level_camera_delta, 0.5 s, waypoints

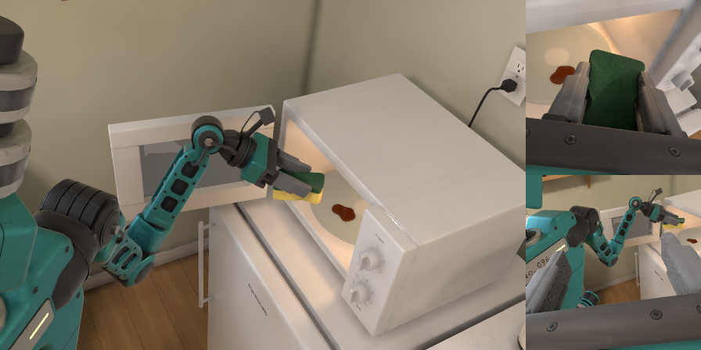R -33 485 186, -18 7 98, 98 -5 18, 94. L 132 720 810, 90 43 -5, -6 0 -100, 48. Camera 1794, 5 66 75, 100 -7 0

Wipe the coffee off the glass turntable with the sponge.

R500500500 L550595546500466500499
